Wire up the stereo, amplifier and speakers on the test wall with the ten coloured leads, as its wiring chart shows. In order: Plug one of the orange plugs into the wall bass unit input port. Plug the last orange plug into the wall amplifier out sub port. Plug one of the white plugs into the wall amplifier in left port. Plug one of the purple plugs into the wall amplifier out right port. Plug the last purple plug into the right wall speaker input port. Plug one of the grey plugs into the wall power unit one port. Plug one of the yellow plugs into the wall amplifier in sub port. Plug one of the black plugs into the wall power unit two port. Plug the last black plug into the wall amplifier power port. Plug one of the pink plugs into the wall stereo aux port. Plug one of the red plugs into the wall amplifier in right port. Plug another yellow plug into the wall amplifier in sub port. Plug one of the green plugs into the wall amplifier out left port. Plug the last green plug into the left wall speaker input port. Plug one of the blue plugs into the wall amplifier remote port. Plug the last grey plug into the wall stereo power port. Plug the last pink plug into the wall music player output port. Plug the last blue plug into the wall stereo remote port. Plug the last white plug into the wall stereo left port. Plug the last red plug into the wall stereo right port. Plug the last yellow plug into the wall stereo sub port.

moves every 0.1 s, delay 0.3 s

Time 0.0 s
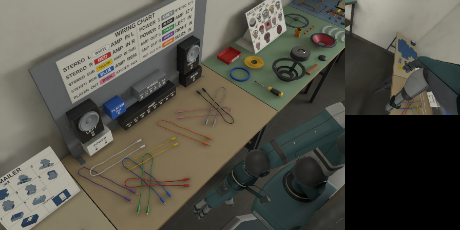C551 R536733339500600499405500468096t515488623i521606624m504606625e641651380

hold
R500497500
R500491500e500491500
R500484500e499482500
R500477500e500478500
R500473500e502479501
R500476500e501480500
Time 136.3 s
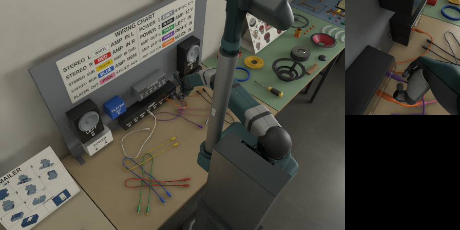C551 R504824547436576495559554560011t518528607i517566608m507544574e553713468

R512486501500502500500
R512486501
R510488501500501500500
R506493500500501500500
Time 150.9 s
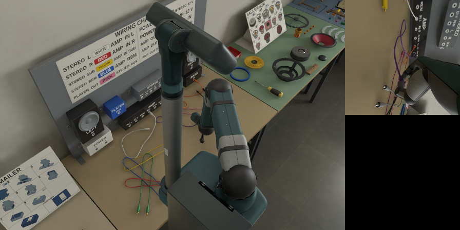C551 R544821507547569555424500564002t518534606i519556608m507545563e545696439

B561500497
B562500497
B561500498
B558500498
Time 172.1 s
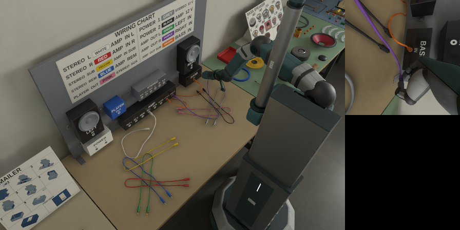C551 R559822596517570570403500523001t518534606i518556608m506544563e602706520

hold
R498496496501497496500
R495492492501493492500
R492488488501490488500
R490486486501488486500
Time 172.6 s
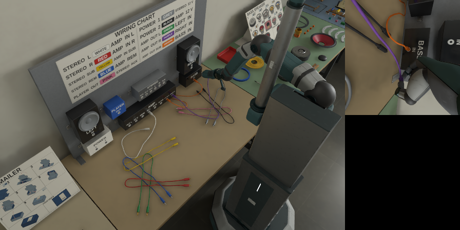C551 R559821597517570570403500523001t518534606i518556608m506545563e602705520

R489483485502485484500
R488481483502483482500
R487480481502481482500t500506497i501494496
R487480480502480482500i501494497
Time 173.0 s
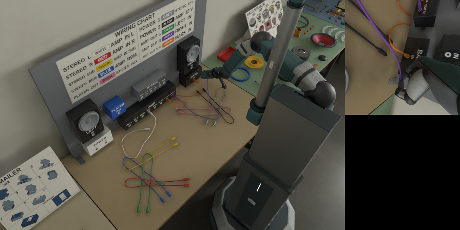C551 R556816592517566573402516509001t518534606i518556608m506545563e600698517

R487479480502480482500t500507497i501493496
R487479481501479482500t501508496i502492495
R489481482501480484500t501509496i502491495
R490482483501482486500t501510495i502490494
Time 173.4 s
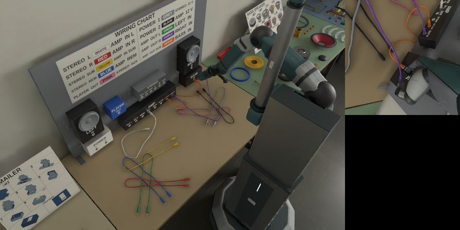C551 R550807584512558580411542483001t518534606i518556608m506545563e597688512

R490484485501483488500t501512494i502489493
R491485487501484489500
R492487490501486490500t500508496i501492495
R492489493500489492500t500505498i500495497m500501499
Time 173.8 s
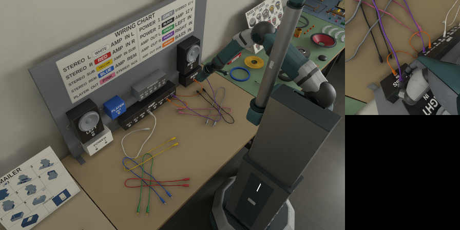C551 R544799576501554584433562460001t518534606i519556608m506545563e595679507

R490492500500493495500
R488495506500496497500
R490499507500498499500
R493500506
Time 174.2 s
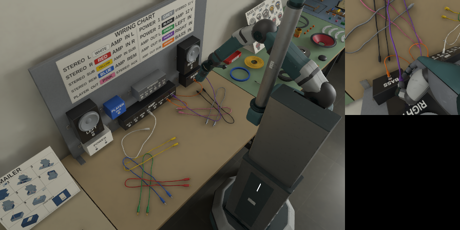C551 R540793571491554584453572449001t517534607i518557608m506545563e595675503

R497500504
hold
hold
R500500500
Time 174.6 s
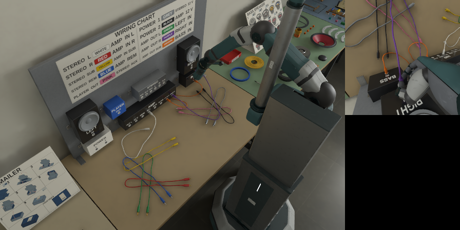C551 R536792574489554583457573447002t517534607i519557608m506546562e594677503

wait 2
R499499501501503504500
R497499503502505507500
R496499504502503505500
R496499504
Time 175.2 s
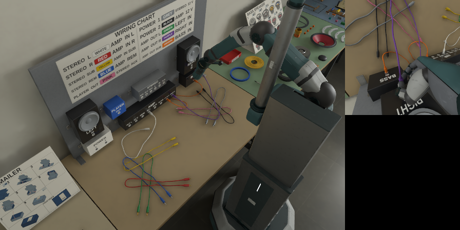C551 R535792575489554583456573447002t517534607i519557608m506546562e593677504

R496500503
R497500502
R497500503
R496500504
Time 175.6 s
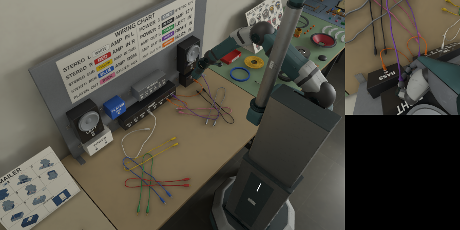C551 R534792576490551585449571451002t517534607i519557608m506546562e593678504

hold
R499499501
Rt501506497i501494496m500499501
Rt501507497i501493496
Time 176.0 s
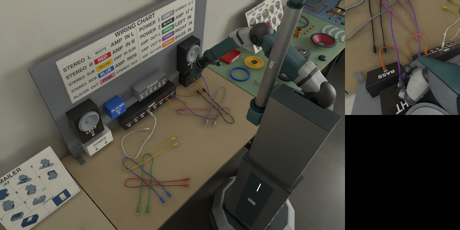C551 R532792578490551585449571451002t517534607i519557608m506546562e593680504

Rt501509496i501492495
Rt501510495i501490495
Rt502516491i502485491
R499499502t503521487i504481487
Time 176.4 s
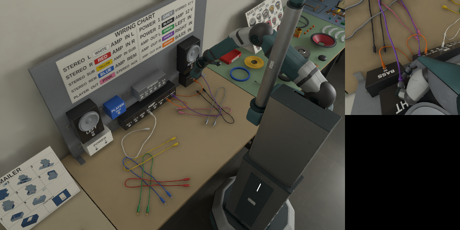C551 R532792578490551585449571451001t517534607i519556608m506545563e593680504

R498498504
R496498505t503522486
R495497507
R495498507
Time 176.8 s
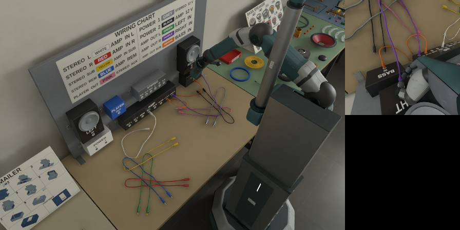C551 R532792578490551585449571451001t517534607i519556608m506545563e593680504

R495499507
R495500508
R494500507
R493499507
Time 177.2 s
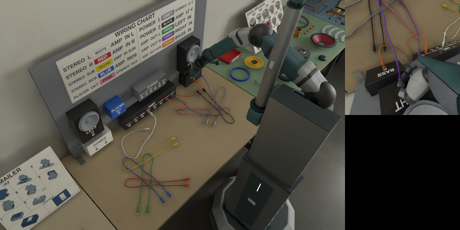C551 R531791579490552585450571451001t518535607i519556608m506545563e592681505

R493498507
R494498506
R497498505
R497499505
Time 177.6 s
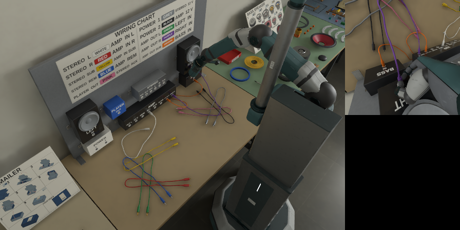C551 R530791580490551585449571451001t519535607i519556608m506545563e592682505

hold
hold
R499499503t500520488i504481488
R501499500t500517489i503483489
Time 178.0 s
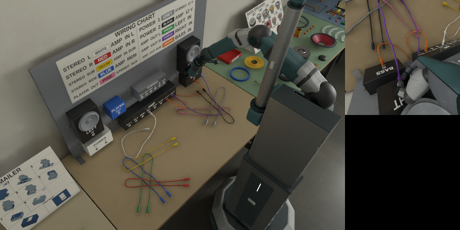C551 R529791580490551585449571451001t519535607i519556608m506545563e592683505

R501499499t500516490i503485490
R501500499t500515491i503485491
Rt499512493i502487492
R500500500t500509495i502490495
Rt500503498i500497498
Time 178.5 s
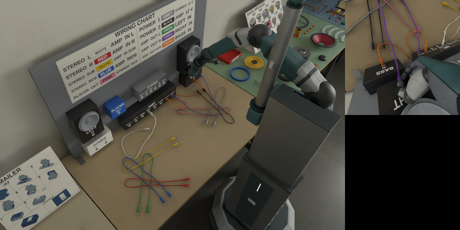C551 R529791580489551585449571451000t519535607i519556608m506545563e592682505

Rt500499500i499501500
Rt501496501i499503500
Rt501494501i500506500
Rt500492500i499509499m500499505
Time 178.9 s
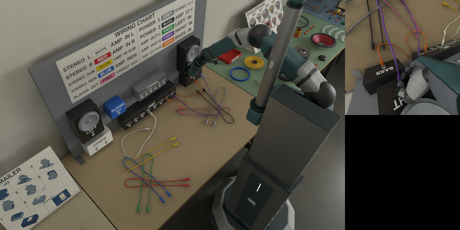C551 R529791580490551585449571451000t518535607i520556609m506545563e592682505

Rt499497499i499506499m500498507
Rm500499507
R501499499m500500506
R501497496m500501504
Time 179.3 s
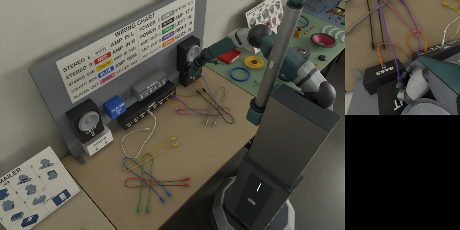C551 R529791580490551585449571451009t519529607i519562608m506544564e592682505

R501494491500499500500
R502492486m500500502
R503490484500498500500
R502491485
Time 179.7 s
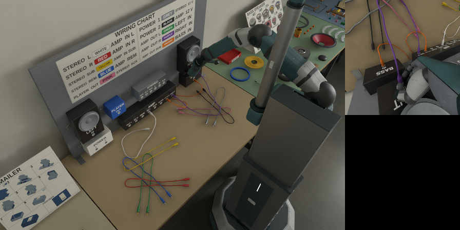C551 R529791580489551585449571451010t518529606i518565608m506543573e592681505

R501492487500499500500
R501495492
hold
hold
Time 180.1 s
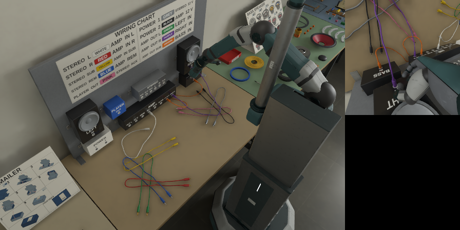C551 R530787573487551585450571450010t518529606i518565608m506543574e593675501

hold
R503502495498504502500
R505504489496509505500
R507506485495512507500
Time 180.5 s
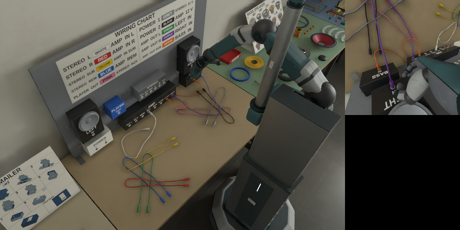C551 R530786571487551585451571450010t518529606i518565608m506543574e593673500

R508507483493514508500
R510508480492517510500
R511509477491520511500
R512510476489521512500
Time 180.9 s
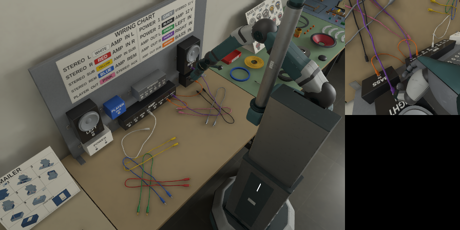C551 R533788567494556583438563453010t518529606i518565608m506543574e593672499

R512511475489522513500
R513511475489522513500
R513510475489521513500
R513510475489521513500
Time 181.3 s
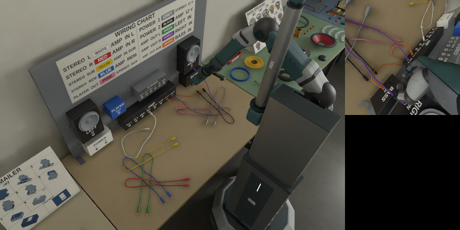C551 R538793556508568573416544468010t518529606i518565608m506543574e593669497

R514511476488521513500
R514511476488521513500
R514511476488521513500
R514511476488521513500
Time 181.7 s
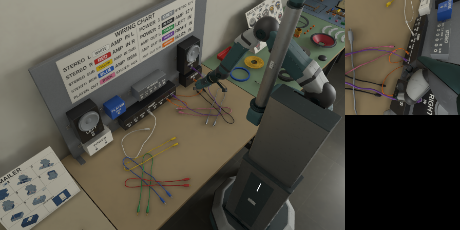C551 R545798545514581557403522492010t518529606i518565608m506543574e594667496

R514511476487521513500
R514511477487521513500
R515511477488520513500
R514510478489518513500
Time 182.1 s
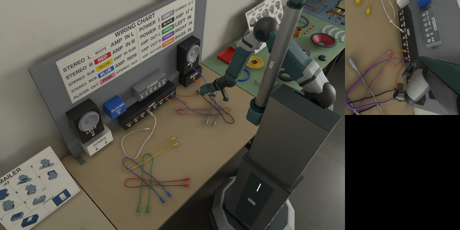C551 R551803534511593536402503522010t518529606i518565608m506543574e593667495

R513510479489517512500
R513513480490515511500
R512517481492513509500
R510522484494507506500
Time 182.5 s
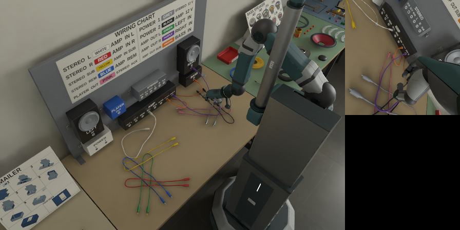C551 R556808523500599517414491549010t518529606i518565608m506543574e592670496

R508525487
R506523490
R504518492
R503513494
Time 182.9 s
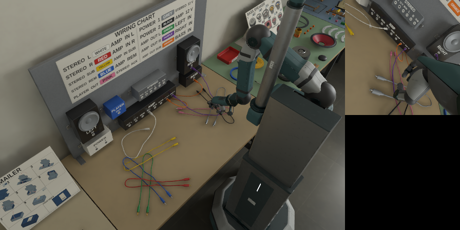C551 R561816515490599507423488563010t518529606i518565608m506543574e588678498

R502508496
R501505498
hold
hold
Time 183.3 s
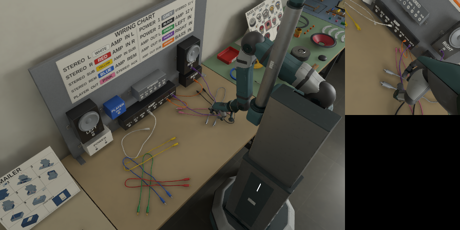C551 R562824512490599507423488563010t518529606i518565608m506543574e585687499

R500500499
R500500499500500500500
hold
R500501499
R499508496499500501500
R497516492
R497519492499499501500
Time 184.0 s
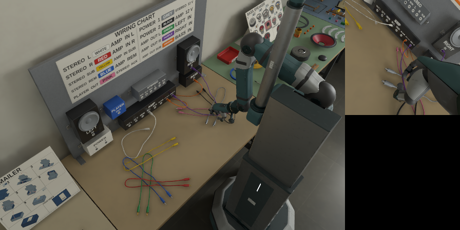C551 R563824511490599507423488563010t518529606i518565608m506543574e584688499

R498518495
R499514497
R499510499
R500506499
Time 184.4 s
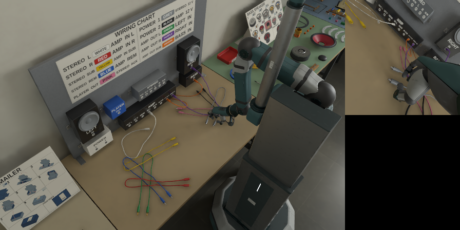C551 R562830509489599505423488562010t518529606i518565608m506543574e582694499

hold
R500501500t500504501i500495500
hold
Ri500495500
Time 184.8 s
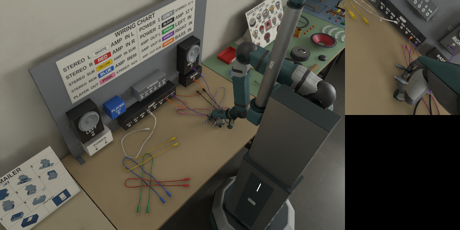C551 R561835508489599505423488562010t518529606i518565608m506543574e581699499

Rt500502500i500495500
Ri501495500
Rt500498501i501495500
Rt500499500i500499499m500500499
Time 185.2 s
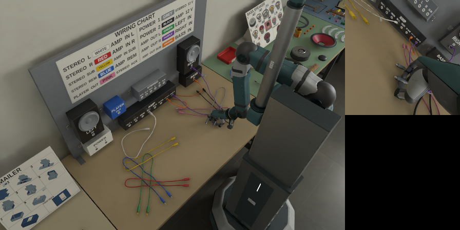C551 R561835508489599505423488562004t517533606i518561608m506543574e581699499

Rm500500497
R501501500498503501500t500502500i500498499
R501501500495507503500m500500497
R500501500493509505500m500500498
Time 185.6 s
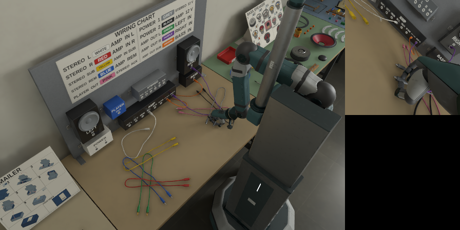C551 R561835508489599505423488562002t517533606i519557608m506543574e581699499

R500501500492510505500t501501500m500500498
R501501500492511506500
R501501500493511506500
R501501500493510506500
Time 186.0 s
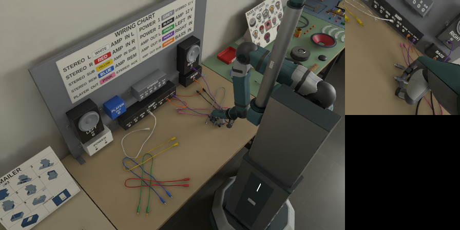C551 R561835508485599500429489569001t517534606i518557608m506543571e581699499

R501501500494510507500
R501501500494510507500
R501501500494510507500
R501501500494510507500
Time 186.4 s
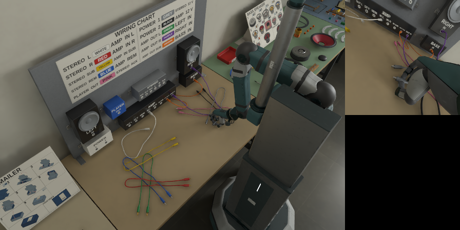C551 R561835508475597492441492581001t518534606i518557608m506543569e581700500

R501501500494509507500
R500501500495509508500
R500501500495509508500
R501501500495509508500
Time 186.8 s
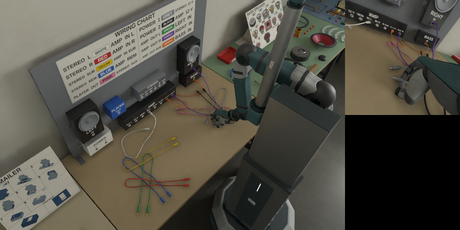C551 R561835507464592488455494589001t518534606i518557608m506543569e582703501

R501501500496508509500
R500501500496508509500
R500501500496507508500
R501501500497507508500
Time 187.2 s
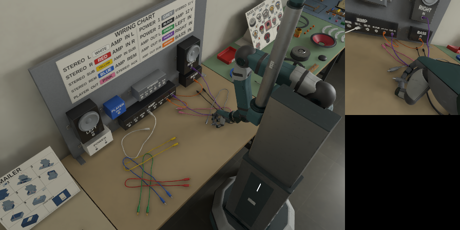C551 R560835507452586486467497594001t518534606i518557608m506543569e582706501

R501501500497507509500
R500501500497505507500
hold
R500500500500501501500
